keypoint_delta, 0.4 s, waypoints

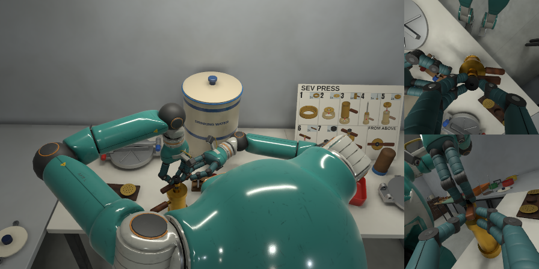R -27 762 714, -73 4 -68, -63 35 69, 17, tips 0 -17 145, 12 16 147, -12 17 147. L -69 732 677, 1 100 0, -76 1 -66, 17, tips 0 20 145, 12 -14 147, -12 -14 147. Base. Camera 906, 1 64 77, 100 -1 0

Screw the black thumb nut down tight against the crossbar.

R500500500503498497497502503t500499500i500500499m500500500 L500498500499500488501500513t500505500i500495500m500494500 B500500500
